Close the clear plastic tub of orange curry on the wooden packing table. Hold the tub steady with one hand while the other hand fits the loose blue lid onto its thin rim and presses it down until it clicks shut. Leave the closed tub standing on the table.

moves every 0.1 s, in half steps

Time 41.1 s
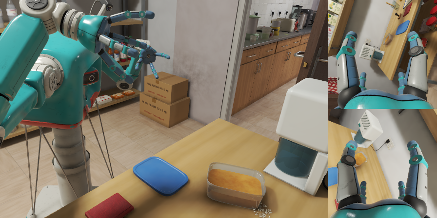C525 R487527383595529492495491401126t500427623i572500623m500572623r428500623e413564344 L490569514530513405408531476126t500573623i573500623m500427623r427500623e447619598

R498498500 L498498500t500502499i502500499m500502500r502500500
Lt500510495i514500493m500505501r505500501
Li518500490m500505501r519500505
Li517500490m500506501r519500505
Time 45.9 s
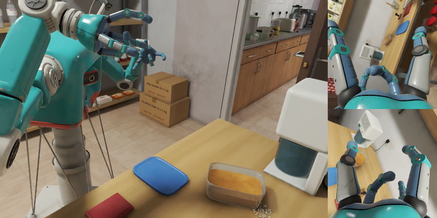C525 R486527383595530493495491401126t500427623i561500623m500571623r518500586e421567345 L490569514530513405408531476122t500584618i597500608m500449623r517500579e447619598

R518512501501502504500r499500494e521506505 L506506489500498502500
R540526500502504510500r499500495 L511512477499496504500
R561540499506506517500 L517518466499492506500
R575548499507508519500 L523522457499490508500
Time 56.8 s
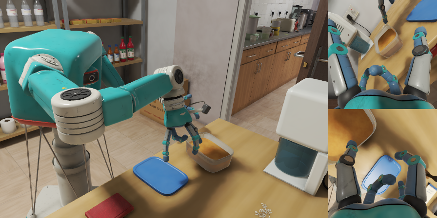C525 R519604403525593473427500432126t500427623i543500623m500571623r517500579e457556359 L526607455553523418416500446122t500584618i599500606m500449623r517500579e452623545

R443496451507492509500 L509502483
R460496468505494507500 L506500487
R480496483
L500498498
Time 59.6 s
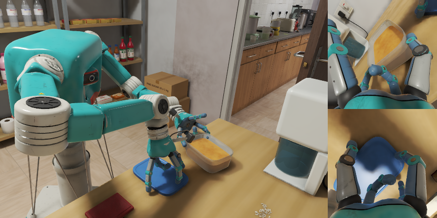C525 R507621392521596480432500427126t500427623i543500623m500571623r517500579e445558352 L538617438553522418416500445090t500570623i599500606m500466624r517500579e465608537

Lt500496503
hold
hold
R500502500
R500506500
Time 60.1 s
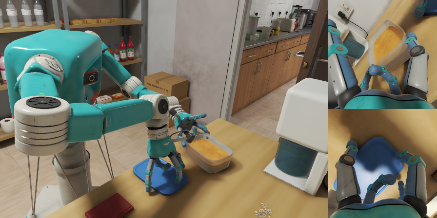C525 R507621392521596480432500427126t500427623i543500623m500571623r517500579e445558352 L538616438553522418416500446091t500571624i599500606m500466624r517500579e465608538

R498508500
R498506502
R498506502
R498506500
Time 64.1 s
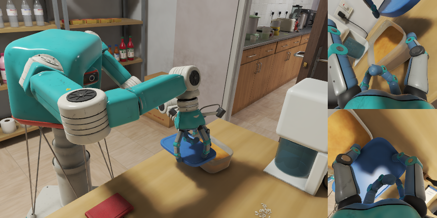C525 R526603399519596479424500435110t500435623i537500623m500558623r517500579e464558364 L538616438553522418416500445091t500571624i599500606m500467624r517500579e465608538

R567508536498508498500
R553510538500508498500
R542510543500506498500
R534510541500504498500
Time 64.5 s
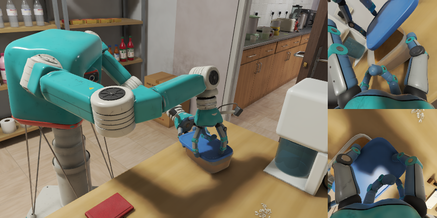C525 R541605409517596477420500440110t500435623i537500623m500558623r517500579e475561376 L538616438553522418416500445091t500571624i599500606m500467624r517500579e465608538

R527510538500504498500
R517504525500504498500
R504500511
hold
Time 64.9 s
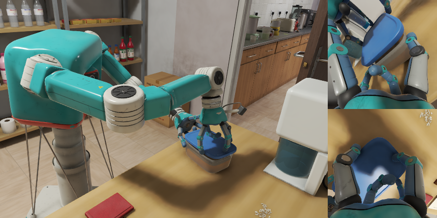C525 R545607414517596477418501443110t500435623i537500623m500558623r517500579e479562382 L538616438553522418416500446091t500571624i599500606m500467624r517500579e465608538

hold
hold
R498500502
R497502506
R497506506
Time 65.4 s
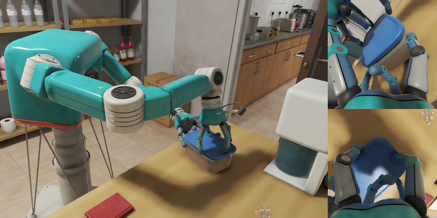C525 R545607415517596477418501442110t500435623i537500623m500558623r517500579e479562382 L538616438553522418416500446091t500571624i599500606m500467624r517500579e465608538

R498508502
R498510500
R500508500
R500508500
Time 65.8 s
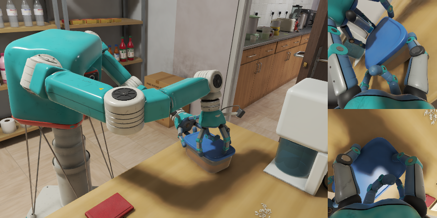C525 R545610415517596477418501442110t500435623i537500623m500558623r517500579e479564382 L538616438553522418416500445091t500571624i599500606m500467624r517500579e465608538

R498508500
R498508500
R498496500t500508500m500500501
Rt500512500
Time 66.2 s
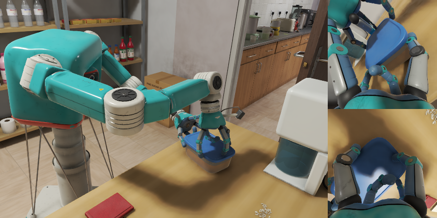C525 R545611415518596477418501442110t500435623i537500623m500559623r517500579e479564382 L538616438553522418416500445091t500571624i599500606m500467624r517500579e465608538

Rt500515500m500499501
Rt500515500m500494501
Rt500514501m500489501 Lt500492498
Rt500511503m500486502 Lt500496497
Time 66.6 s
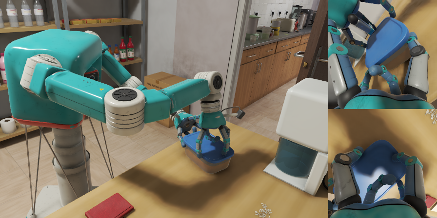C525 R545611415517596477418501443109t500442622i537500623m500565622r517500579e479564382 L538617438553522418416500446090t500571623i599500606m500468624r517500579e465608538

Rt500496501i511500500m500497503r499500508 Lt500497496
R498496500500498500500t500498502i515500500m500494504r495500512 Lt500491498
R498498500t500496501m500493504r494500513 Lt500489502
R498498500t500495501m500495503r495500511 Lt500487507
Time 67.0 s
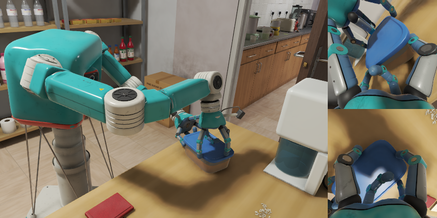C525 R545611415517596477418501442112t500438624i548500623m500563625r514500589e479564382 L538617438553522418416500445088t500569618i599500606m500467624r517500579e465608537

Rt500493499m500501501r497500508
Rt500489497m500508499r498500507
Rt500487495m500512496r498500506
Rt500491497m500508497r498500506
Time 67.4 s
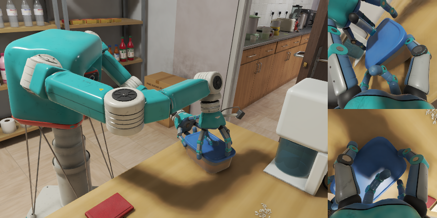C525 R545611415517596477419501442126t500426622i551500623m500568625r511500598e479564382 L538616438553522418416500446088t500566623i599500606m500464625r517500579e465608538

Rt500497500m500503498r498500506
Rt500503502r498500505
Rt500504502r498500505
Rt500504502r498500505
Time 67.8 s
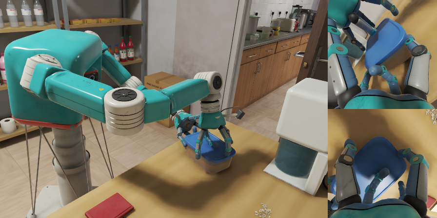C525 R545611415517596477419501442126t500425622i551500623m500571623r509500604e479564382 L538616438553522418416500446088t500566624i599500606m500464625r517500579e465608538

Rr498500505
Rr498500505
R498502500r498500505
R498506500r498500504
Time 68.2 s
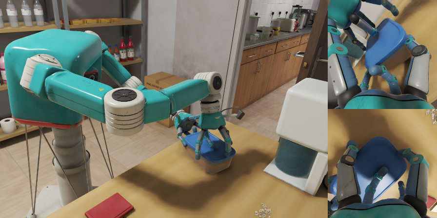C525 R545611415517596477419501442126t500427623i551500623m500571623r506500611e479564382 L538616438553522418416500446088t500566624i599500606m500464625r517500579e465608538

R498508500
R500512500r497500504
R500514500r494500506
R498518498r490500508
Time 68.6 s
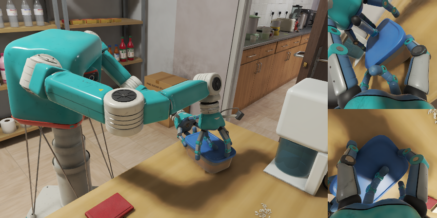C525 R545612416518596477419501442126t500427623i551500623m500571623r509500610e479565382 L538616438553522418416500445088t500565624i599500606m500464625r517500579e465608538

R501522496r486500510
R501526496r484500511
R501528496
R501534494
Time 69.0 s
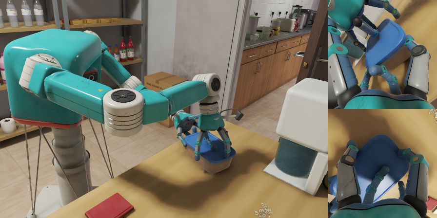C525 R545612416519596477419502442126t500427623i552500623m500571623r510500610e479565382 L538616438553522418416500445088t500565624i599500606m500463625r517500579e465608537

R502500498500500500500r484500511 L502500498
R503500496500500502500i499500500r484500511
Rr485500510
Rr485500510 Lt500500499
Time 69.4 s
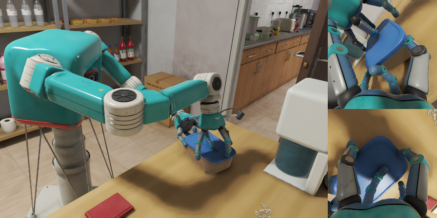C525 R545612415518596477419502442126t500427623i551500623m500571623r507500612e479565382 L538617438553522418416500445088t500565624i599500606m500463625r517500579e465608537

Lt500503498
Lt500505497
R498506500r484500510 Lt500505498
R496498497498502502500
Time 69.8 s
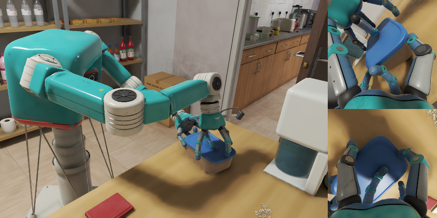C525 R545611415518596477419501442126t500427623i551500623m500571623r506500613e479565382 L538617438553522418416500445091t500571621i599500606m500467624r517500579e465608537

R498488498 Lt500496502
R498488500500500502500r485500509 Lt500492503
Rr490500506 Lt500488504
Rr497500501 Lt500487505
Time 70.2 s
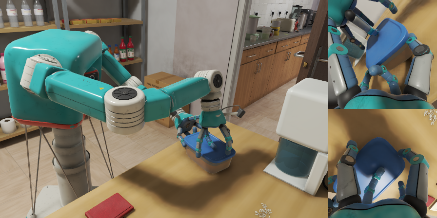C525 R545609415517596476419500442126t500427623i551500623m500571623r498500618e479563382 L538617438553522418416500445088t500569622i599500606m500467624r517500579e465608537

Rr504500497 Lt500487505
L500498500t500495504m500496500
R498498500r503500498 Lt500506499m500485500
Lt500511496m500484500
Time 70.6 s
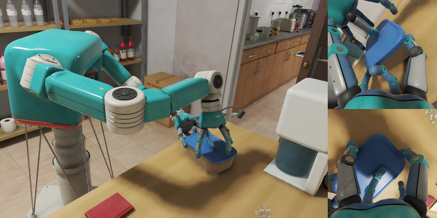C525 R545610415517596476419500442126t500427623i551500623m500571623r501500616e479564382 L538617438553522418416500446097t500569624i599500606m500458625r517500579e465608537

Lt500519491m500484499
Lt500514494m500494499
Lt500507497m500500499
Lt500499501m500504499
Lt500495502
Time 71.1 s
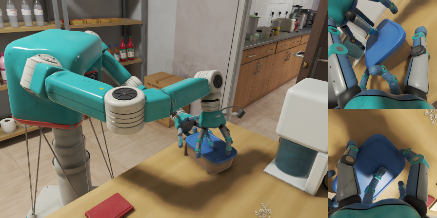C525 R545610415517596476419500442126t500427623i551500623m500571623r501500616e479563382 L538617438553522418416500445119t500583618i599500606m500451624r517500579e465608537

hold
hold
R501478496 L487490516
R503458494 L477482533
R500442498 L471474544
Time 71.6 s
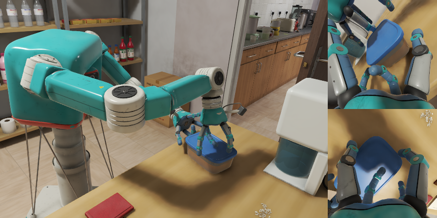C525 R546606414517596476419500442126t500427623i551500623m500571623r501500616e479561382 L536615441553522418416500445114t500580620i599500606m500452623r517500579e463612541

R498436500 L469468546t500501500
R498432502500500498500 L467462546
R497432504 L467458546
R495444503e501466504 L472462538
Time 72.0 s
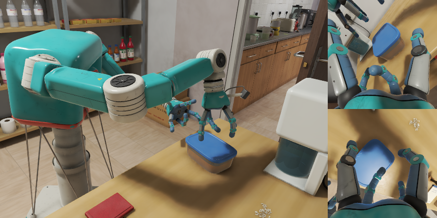C525 R546592415518596477419501442126t500427623i551500623m500571623r501500616e479555383 L529608451553522418416500445115t500581619i599500606m500452623r517500579e460618549

R496460501e501466504 L482472528
R498478502e500480502 L490484515
Re498490500
hold
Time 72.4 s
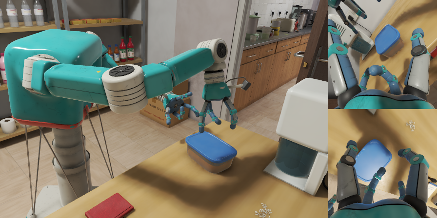C525 R545587415518596476419501442126t500427623i551500623m500571623r501500616e479550383 L527604455553522418416500445115t500581620i599500606m500452623r517500579e459619552

hold
hold
hold
hold
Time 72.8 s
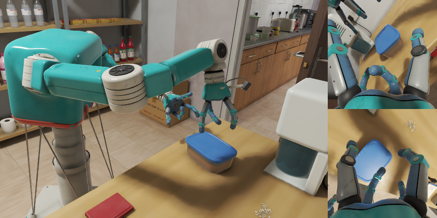C525 R545587415518596477419501442126t500427623i551500623m500571623r501500616e479550383 L527604455553522418416500446115t500581620i599500606m500452623r517500579e459619552

hold
hold
hold
hold
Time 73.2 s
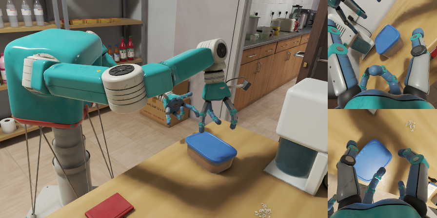C525 R545587415518596476419501442126t500427623i551500623m500571623r501500616e479550383 L527604455553522418416500446115t500581620i599500606m500452623r517500579e459618552

hold
hold
hold
hold
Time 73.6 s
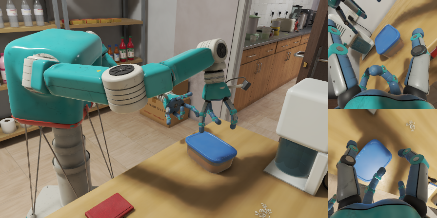C525 R545587415518596476419501442126t500427623i551500623m500571623r501500616e479550383 L527604455553522418416500446115t500581620i599500606m500452623r517500579e459618552

done
